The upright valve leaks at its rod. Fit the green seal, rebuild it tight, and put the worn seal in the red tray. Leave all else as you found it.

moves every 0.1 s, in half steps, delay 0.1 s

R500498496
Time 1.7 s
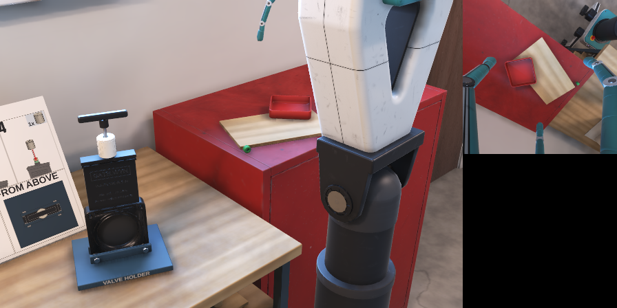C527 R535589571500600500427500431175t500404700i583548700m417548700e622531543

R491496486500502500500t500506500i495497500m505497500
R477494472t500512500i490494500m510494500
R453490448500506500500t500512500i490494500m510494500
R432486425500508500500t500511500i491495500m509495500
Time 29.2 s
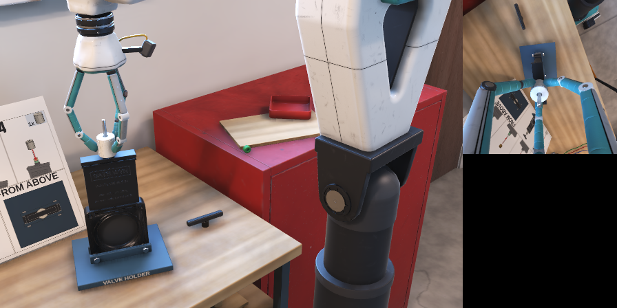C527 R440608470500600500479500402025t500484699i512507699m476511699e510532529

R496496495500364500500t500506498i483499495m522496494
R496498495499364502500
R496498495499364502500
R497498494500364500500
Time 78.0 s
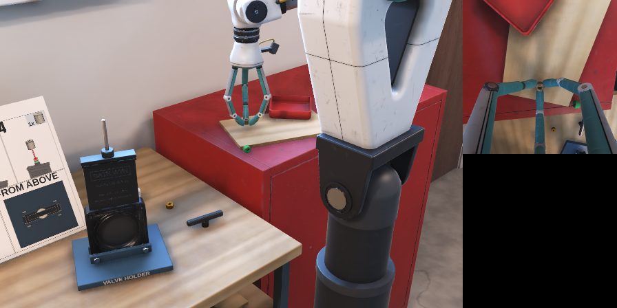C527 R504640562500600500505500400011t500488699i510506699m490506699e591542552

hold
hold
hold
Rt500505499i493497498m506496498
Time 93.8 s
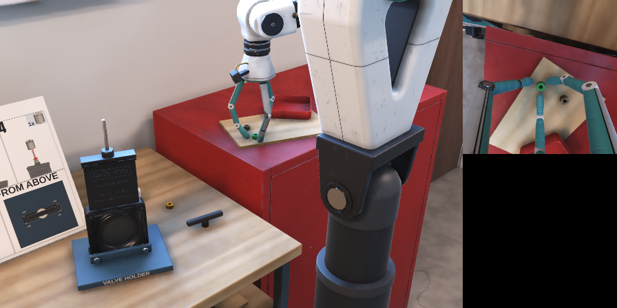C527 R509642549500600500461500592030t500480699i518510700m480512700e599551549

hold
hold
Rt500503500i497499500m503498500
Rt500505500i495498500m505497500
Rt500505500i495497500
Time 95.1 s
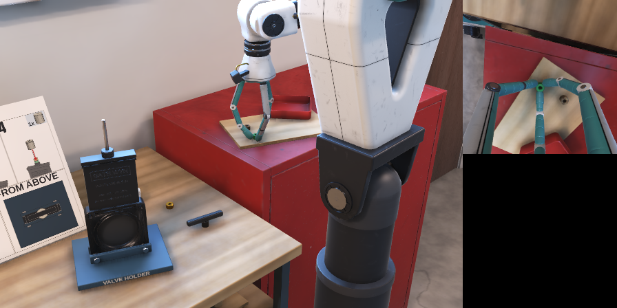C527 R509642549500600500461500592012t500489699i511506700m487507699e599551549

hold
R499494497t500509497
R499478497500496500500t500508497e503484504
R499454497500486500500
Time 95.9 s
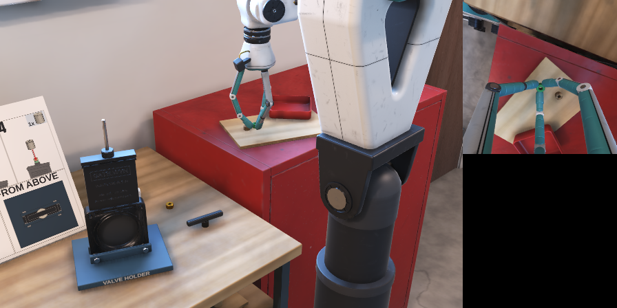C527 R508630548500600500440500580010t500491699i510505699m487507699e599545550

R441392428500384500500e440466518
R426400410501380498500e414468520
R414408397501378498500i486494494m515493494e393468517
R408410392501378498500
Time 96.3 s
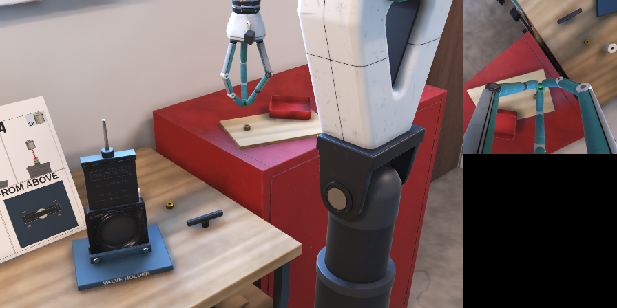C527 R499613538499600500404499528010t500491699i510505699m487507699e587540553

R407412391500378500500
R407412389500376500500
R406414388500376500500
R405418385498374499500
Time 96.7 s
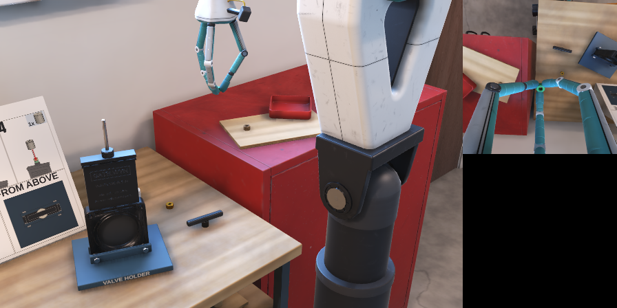C527 R485600523500600500405500468010t500491699i509506699m487507699e571536554

R404426383498374499500
R401434379500374500500e362462462
R400444378500374500500
R397454374499372502500e366450442
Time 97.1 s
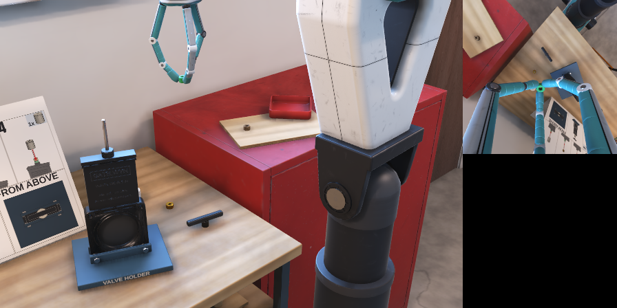C527 R467587502500600500456500410010t500491699i509506699m487507699e541528548

R395464373499372502500
R395474373499374502500
R401490379499380502500
R412502394499388502500e401488422
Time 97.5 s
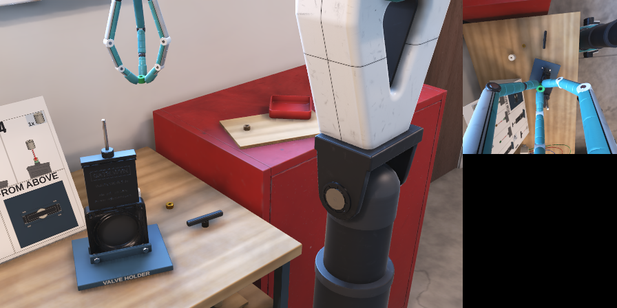C527 R450582483501600500526500403010t500491699i509506699m487507699e519523536

R436516420501406503500
R459526449501426503500
R483524473501452503500
R493514487
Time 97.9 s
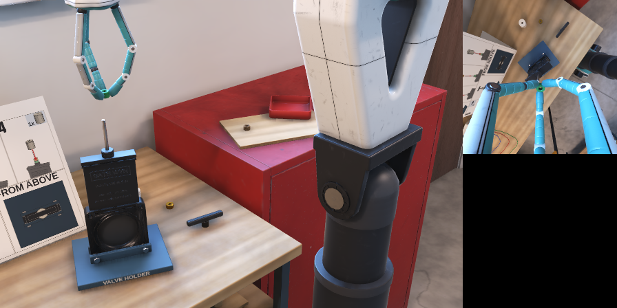C527 R440584471501600500567500426010t500491699i509506699m487507699e510522529

hold
hold
hold
hold
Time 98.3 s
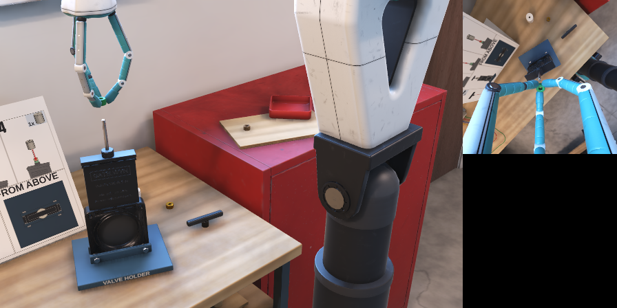C527 R439586470500600500575500434010t500491699i509506699m487507699e509524528

R499514502
R498526504
R498536504
R497534501
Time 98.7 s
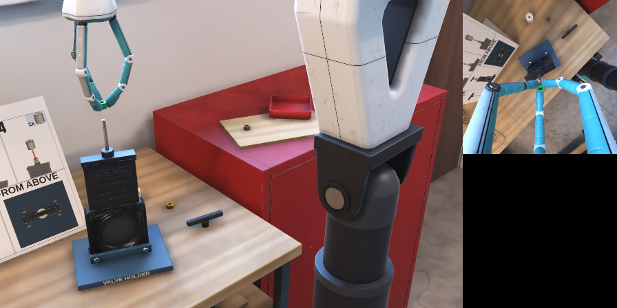C527 R439588470500600500575500434010t500491699i509506699m487507699e509525528

R499526497500508500500
R500520496500516500500
R500516496500528500500
R502512496500542500500
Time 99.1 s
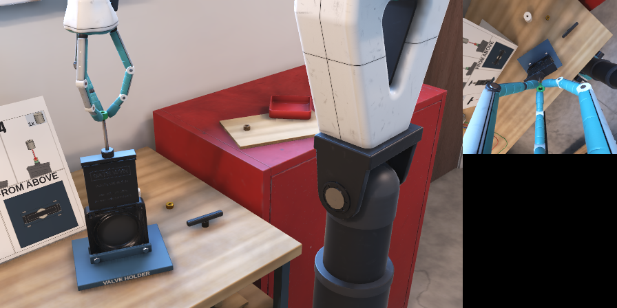C527 R439593471500600500570500428010t500491699i509506699m487507699e509528529

R502508496500566500500
R504504497500582500500i486495495
R502500496500568500500
hold
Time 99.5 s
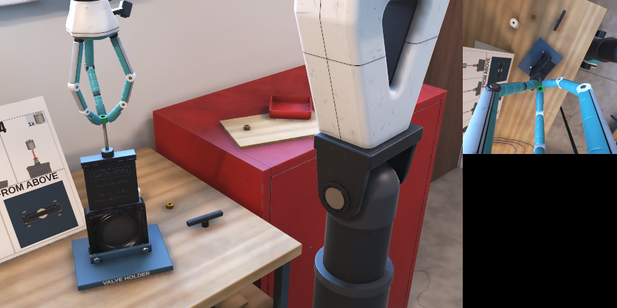C527 R439594471500600500538500408010t500491698i509506699m487507699e510529529

hold
hold
hold
Rt499507498i487493495m516494494
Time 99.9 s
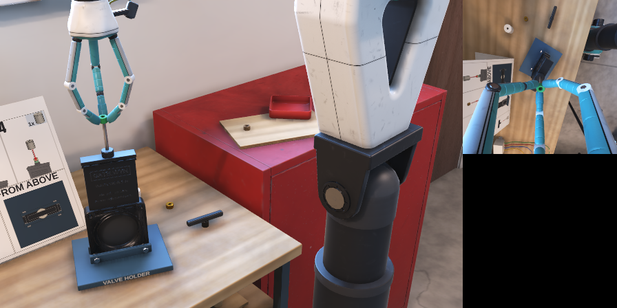C527 R439594471500600500532500405010t500491698i509506699m487507699e510530529

R500506496
R500520496
R502536496
R501548498
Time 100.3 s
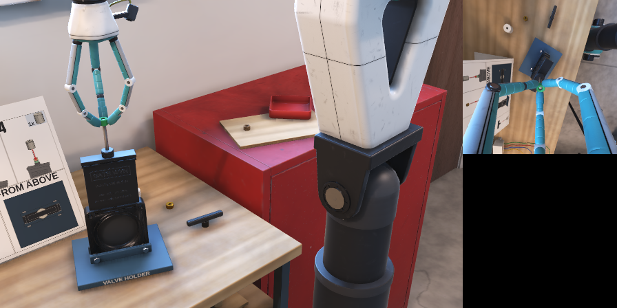C527 R439597470500600500532500405011t500491699i510505699m487508699e510531529

R499552497
R499550497
R499542497
R499532497
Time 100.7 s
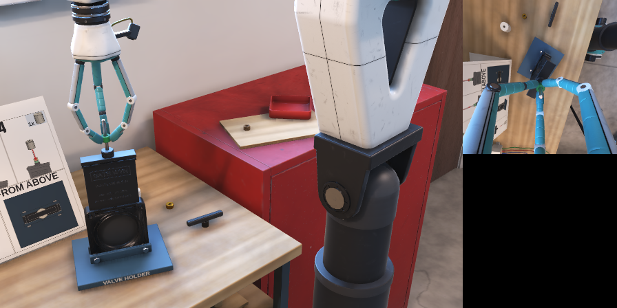C527 R439605471500600500532500405011t500491699i510506699m487508699e510536528

R502522496
hold
hold
Ri486495495m516493494
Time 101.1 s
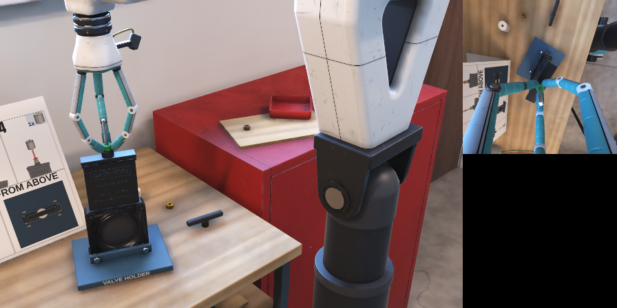C527 R439608471500600500532500405011t500490699i510506699m487508699e511537528

R499500497
hold
Rt500505498i489496496m512494495
Rt500502500i496499499m504498499
Rt500499500i501500500m499500500
Rt500499500i501500500m499501500
Rt500498500i501500500m499501500
Rt500498500i502501500m498501500
Rt500493500i505503500m496503500
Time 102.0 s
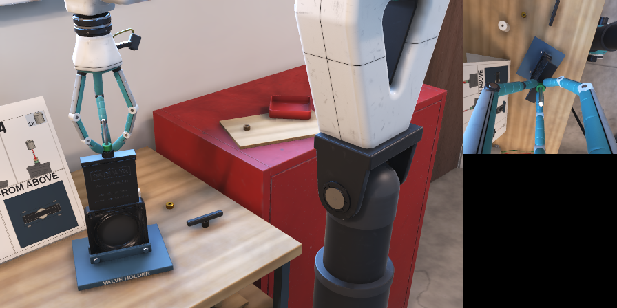C527 R439608471500600500532500405016t500488699i512507700m485509699e511537528

Rt500493500i505503500m496503500
Rt500494500m498501500
Rm501499500
R500494496
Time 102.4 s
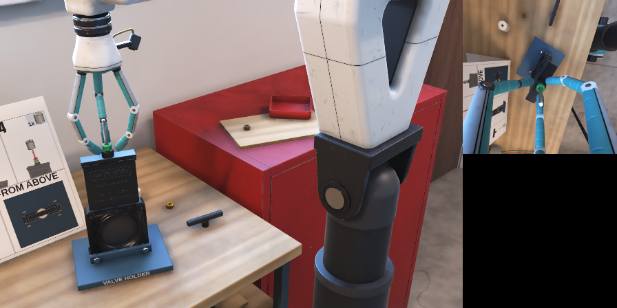C527 R439608471500600500532500405028t500480699i517510700m481511699e511537528

R500478496
R500456496
R499436497
R501424498
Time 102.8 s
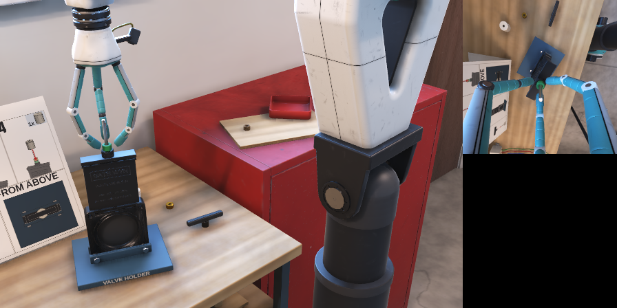C527 R439603470500600500532500405027t500480699i517510700m483510699e510535529

R501418498
R501418498
R505422507
R510432519501498498500
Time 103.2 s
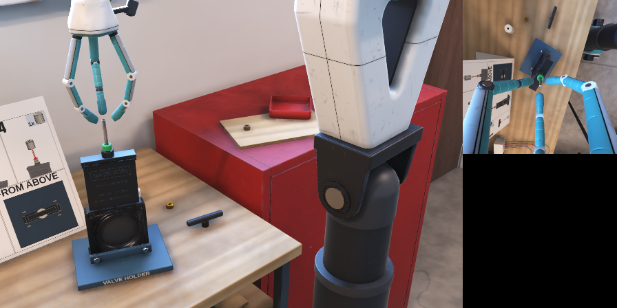C527 R439590471499600500532500405027t500480699i517510700m483510699e510528529

R518454542501496498500
R526476562501494498500
R537496588500492500500
R546510609500488500500
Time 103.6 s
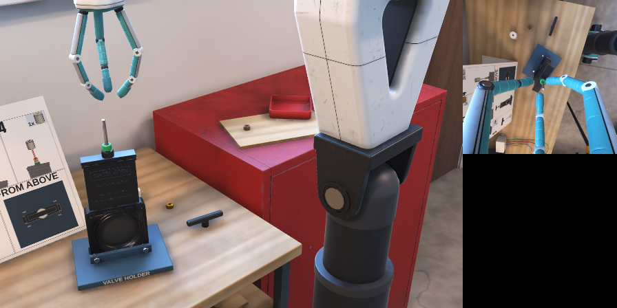C527 R443585480500600500535500406027t500480699i517510700m483510699e516525534

R554532624500486500500e597518568
R554556627500484500500
R549586615501482498500
R541610597501482498500
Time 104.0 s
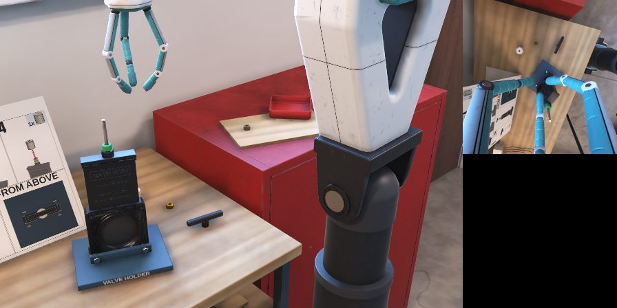C527 R452592500500600499542500409027t500480699i517510700m483510699e532530544

R530632571503482499500
R522648548502484501500
R515656531502484501500e536572501
R512660525502484501500e531576494
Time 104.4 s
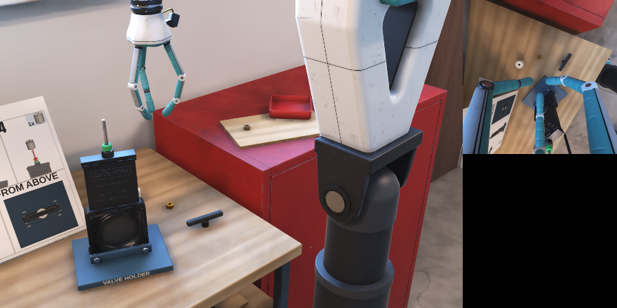C527 R456612510500600500550499413027t500480699i517510700m483510699e539539547

R511660522502484501500e522570489
R510662519502484501500
R509654516502486501500
R508644511501486503500
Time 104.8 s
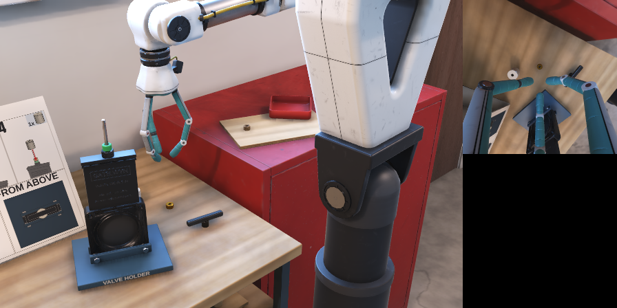C527 R457638514501600500558499418027t500480699i517510700m483510699e542550545

R506620506501488503500
R504594502
R501558498502494501500
R499528497
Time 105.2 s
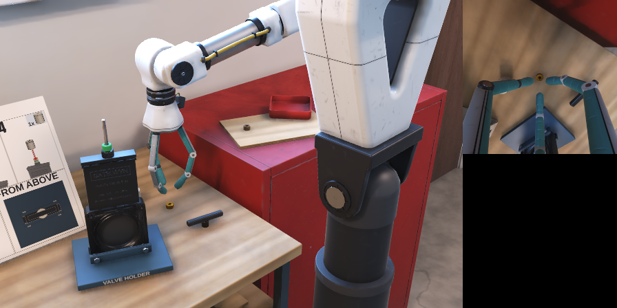C527 R458659515500600500563500422027t500480699i517510700m483510699e543562541

hold
hold
hold
R501514498e504518500
R502530501e502524496
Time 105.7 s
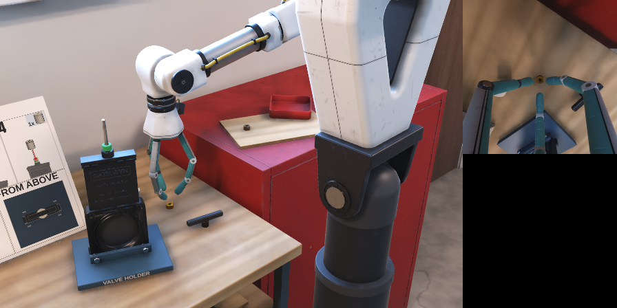C527 R458660515500600500563500423027t500480699i517510700m483510699e543562541

R502540501e501526494
R500538500
R501532498
R500526496
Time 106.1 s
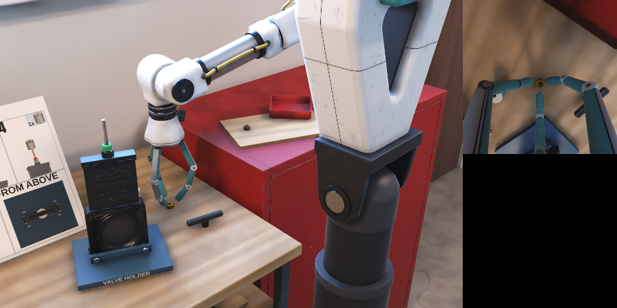C527 R458666516500600500563500423027t500480699i517510700m483510699e543566540

hold
R499506497
hold
Ri500501500
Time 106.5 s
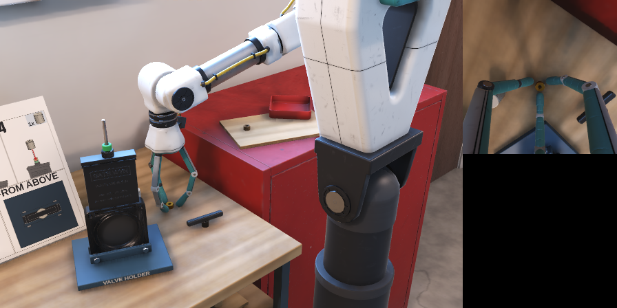C527 R458669516500600500563500423028t500480699i518510699m483510699e542567539

Rm499500500
hold
Rt500504500i496498500m504497500
Rm503498500
Rt500504500m504498500
Rt500504500i496498500m504498500
Rt500504500i496498500
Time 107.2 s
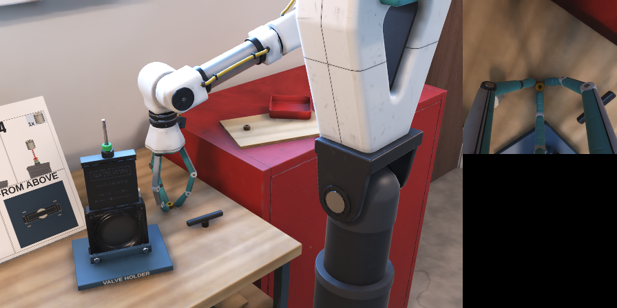C527 R459669516500600500563500423020t500484699i514508699m486508699e542567539

Rt500504500i496498500m504498500
Rt500501500i499500500m501499500
Rt500504499i494496498m506496498
Rt500508497i489493496m511493496
